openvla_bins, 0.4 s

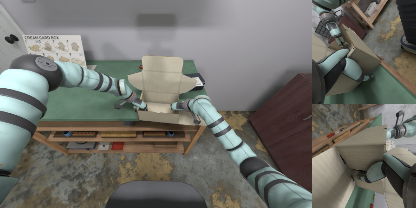R 117 24 680, 8 10 99, -99 -12 10, 2, tips 12 28 105, 18 43 105, 4 42 105. L -88 49 676, -7 58 81, -99 -14 1, 17, tips 13 -18 105, 18 -48 105, 3 -47 105. Base. Head 1 44. Camera 1390, 0 -65 -76

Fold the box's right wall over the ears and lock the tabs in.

132 115 93 113 126 130 84 129 118 128 128 141 129 128 139 128 128 128 128 128 126 129 0 129 116 126 127 133 126 128 131 126 128 128 128 128 128
